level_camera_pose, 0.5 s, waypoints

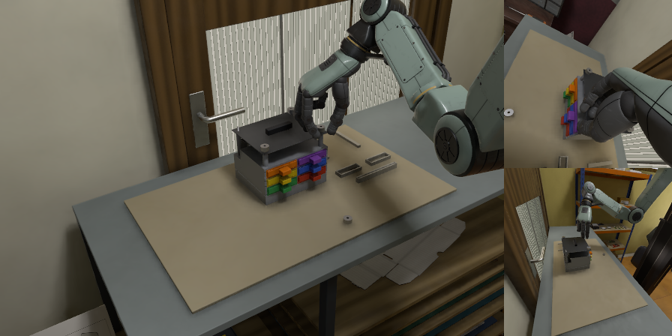R 127 492 931, 2 100 1, -100 3 -9, 16, tips 21 39 148, 30 74 150, 8 74 150, -13 48 80. Base. Camera 654, -3 53 85, 100 6 0
R532623483502600501400503491016t500500500i500500500m500500500r500500500 B500500500

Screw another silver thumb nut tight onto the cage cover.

R532623489503600500400503491016t499499500m500499500
